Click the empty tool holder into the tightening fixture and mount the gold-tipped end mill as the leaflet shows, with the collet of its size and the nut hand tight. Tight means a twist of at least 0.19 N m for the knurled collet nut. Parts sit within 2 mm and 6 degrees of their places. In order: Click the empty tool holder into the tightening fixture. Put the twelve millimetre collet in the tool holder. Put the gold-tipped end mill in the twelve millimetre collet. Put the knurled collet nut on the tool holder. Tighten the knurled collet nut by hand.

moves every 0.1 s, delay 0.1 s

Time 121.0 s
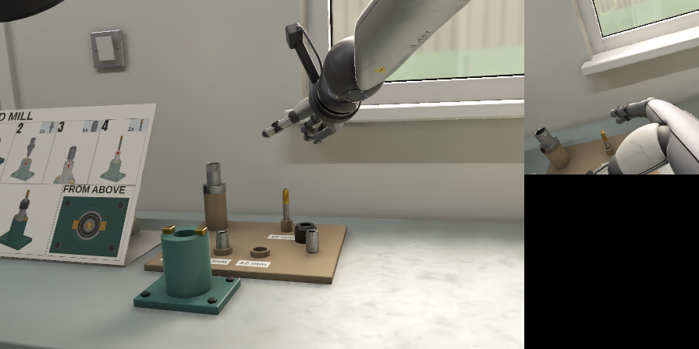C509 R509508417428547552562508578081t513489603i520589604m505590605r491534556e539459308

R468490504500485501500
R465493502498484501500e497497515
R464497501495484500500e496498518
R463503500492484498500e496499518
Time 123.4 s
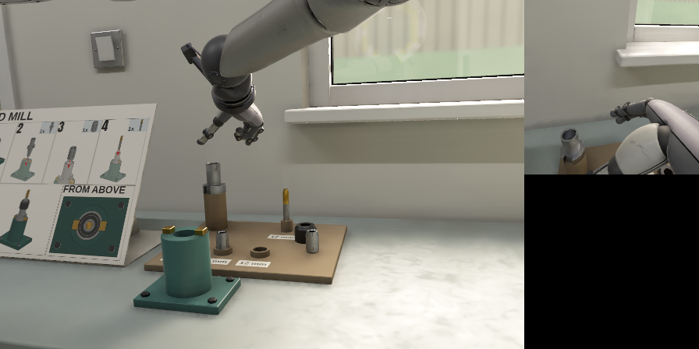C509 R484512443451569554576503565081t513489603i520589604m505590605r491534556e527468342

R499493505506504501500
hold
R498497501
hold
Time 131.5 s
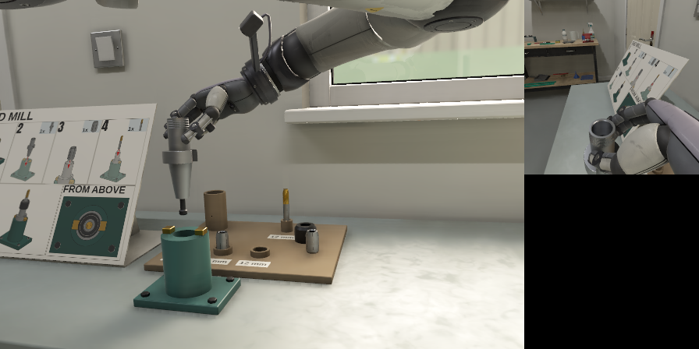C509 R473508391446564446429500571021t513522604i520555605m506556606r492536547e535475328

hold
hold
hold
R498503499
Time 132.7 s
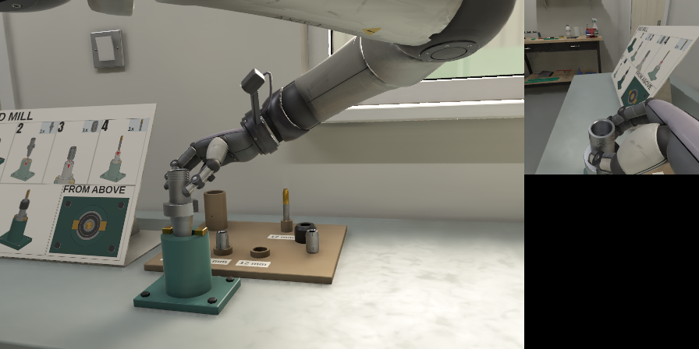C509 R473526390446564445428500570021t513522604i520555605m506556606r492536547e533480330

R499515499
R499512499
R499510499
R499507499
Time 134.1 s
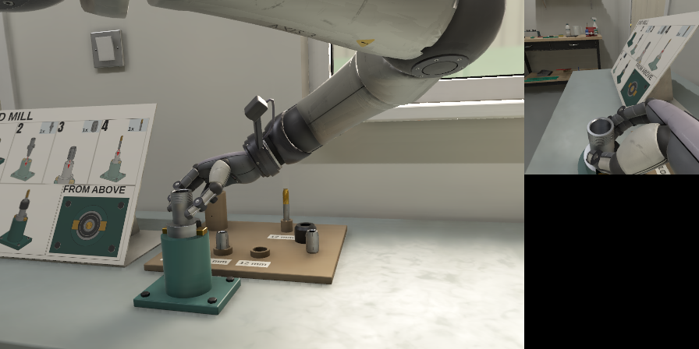C509 R473532390446564446428499570021t516521605i521554605m506555605r492536547e532482332

R497507498
R497503498e501504497
R497499498
R497495498
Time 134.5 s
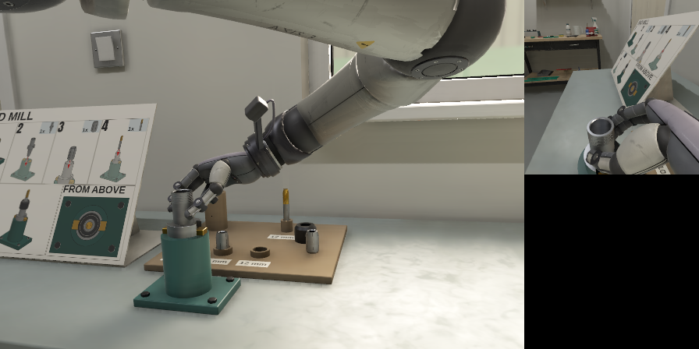C509 R473532390446564445428499570021t515521605i520554605m506555604r492536547e532483331

R497494498
R498494499
R498494499
R498494499
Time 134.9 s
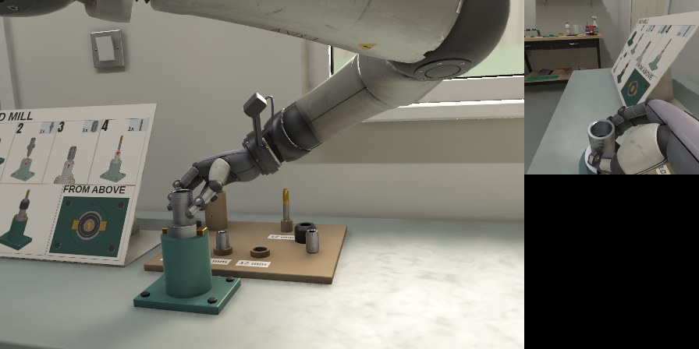C509 R473531390447564445428500570021t513521605i520554605m505555605r492536547e533483331

R498494499
Rt505527490
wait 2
R498496499500501500500t503514497i499494499m500493498
Rt501500500i500500501m500499500
R498496499t500499500i500502500m500501500
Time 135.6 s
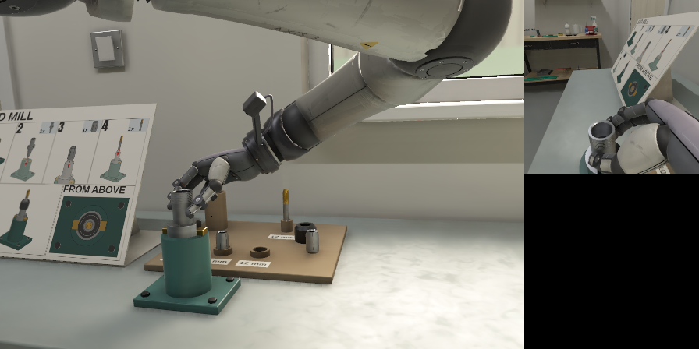C509 R473531390446564445429500570021t512521605i520554605m505555605r492536547e533482330

R499496499500499500500t501498500i500503500m500503500
R501493501t501498499i500504499m500504499
R503487503t501494500i500508500m500508500r500499502
R507477507500502500500t501492500i500510500m500510500r500498505
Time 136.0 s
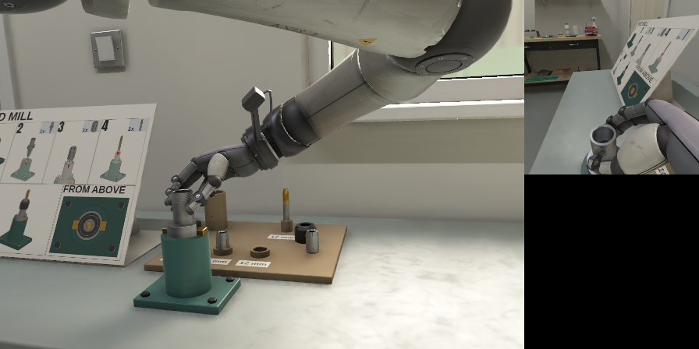C509 R473529390446564445429500570029t512517605i520558605m505559605r492536547e533482331

R512470509501506499500t501494500r500498507
R516474509501512498500t500498500
R519484508502518498500i500502500r500500504
R520494506502522497500
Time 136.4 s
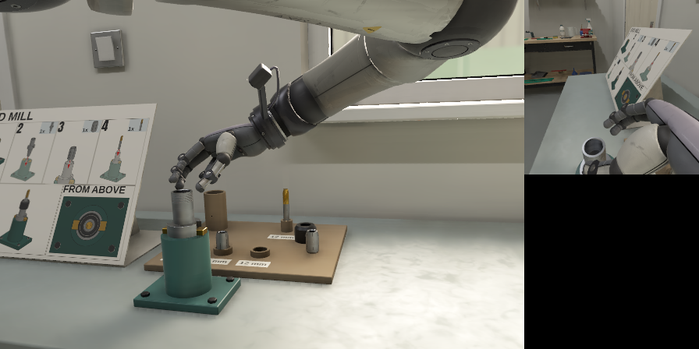C509 R477521393443565450434500575044t513511605i520567605m505568605r492534553e535478327

R520500506502523497500
R519502505502524496500
R519503506502524496500
R519503505502525496500
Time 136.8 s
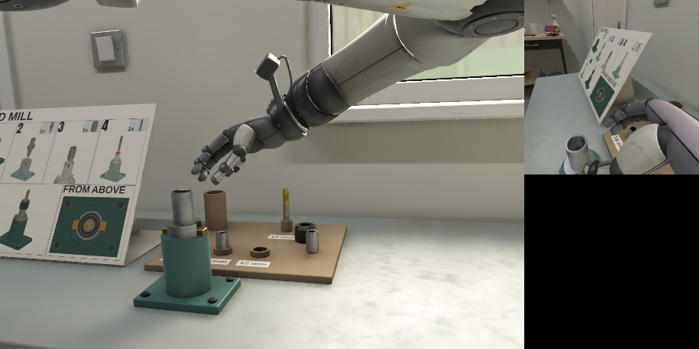C509 R483521395435568467455501589044t512511605i520567605m505568605r492534555e538476318

R519503505502525496500
R519503505502525496500
R519503506501525496500
R519503506501524496500
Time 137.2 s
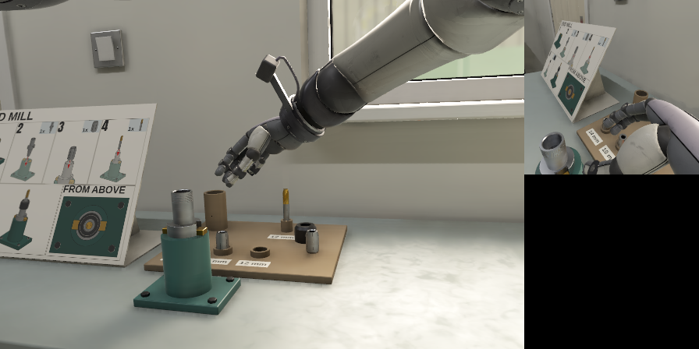C509 R489522397432571484478500598044t512511605i520567605m505568605r492534555e540475311

R518503506500524495500
R518503506500524495500
R518503506500525496500
R518503506500525496500
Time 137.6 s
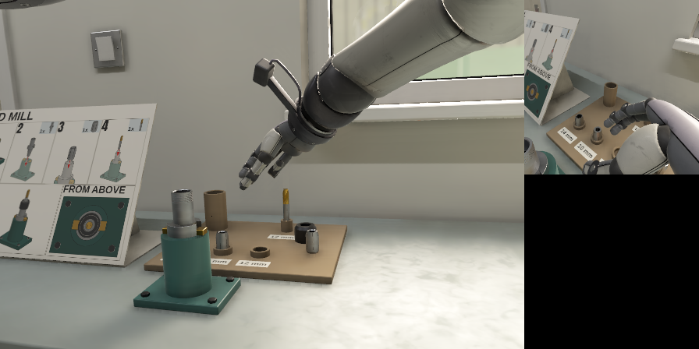C509 R496524400435575505508501600044t512511605i520567605m505568605r492534555e540473304

R517502506500525496500
R517503506499524496500
R517502506499525496500
R517503507499525496500
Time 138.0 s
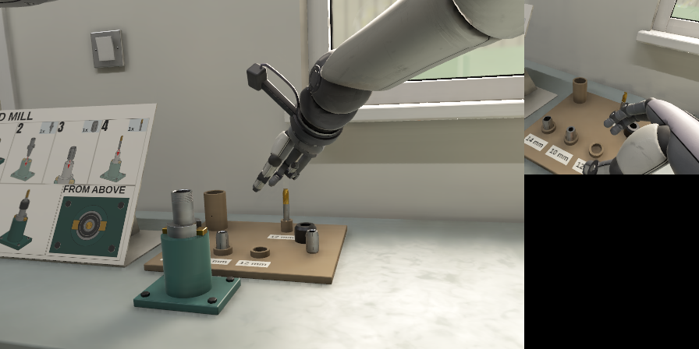C509 R502525402441578521534501594044t512511605i520567605m505568605r492534555e540473301

R517503507499525496500
R518502508499525496500
R518502508498525496500
R518502508498525497500
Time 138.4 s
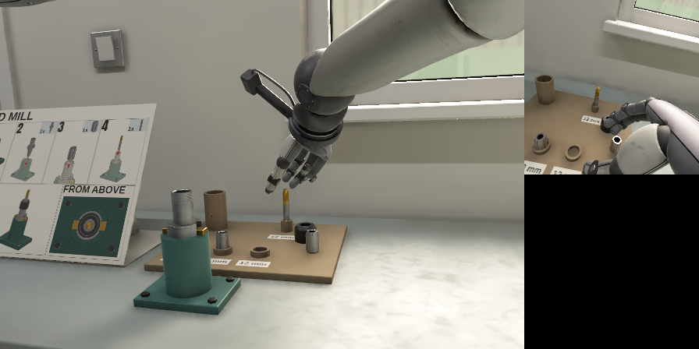C509 R508527404451581532555501583044t512511605i520567605m505568605r492534555e540473302

R517503508498525497500
R517503508498525497500
R517503508497525497500e497505517
R517505508497526497500
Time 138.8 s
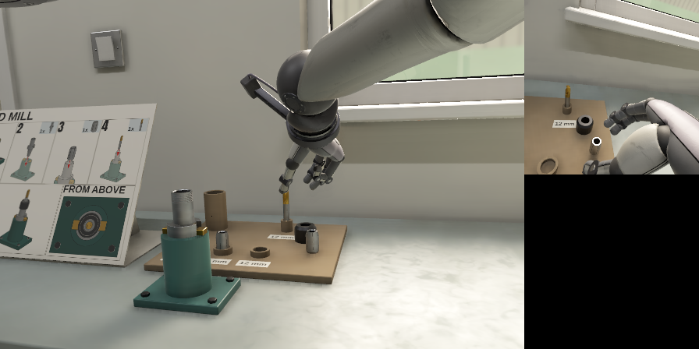C509 R515528408465584542578501563044t512511605i520567605m505568605r492534555e540473307

R516509509497525497500
R512520512497521498500
R507530514497516498500
R503532513498511499500
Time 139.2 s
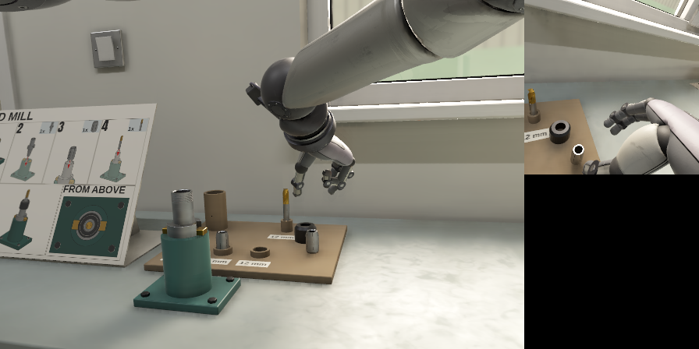C509 R520531410477586546590501543044t512511605i520567605m505568605r492534555e539475313

R500527510
R498517505
hold
hold
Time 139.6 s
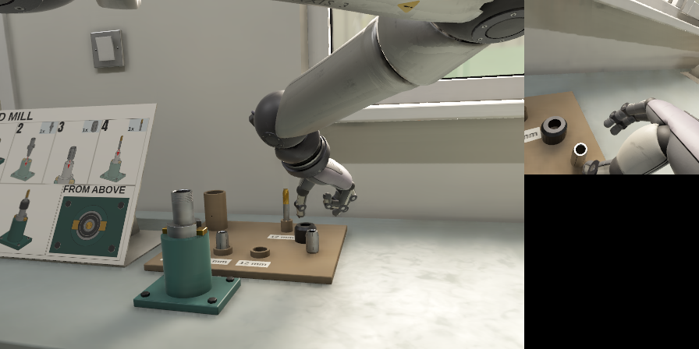C509 R521540414483587547594501534044t512511605i520567605m505568605r492534555e537478321

R499501500
R499500500
hold
R499500500
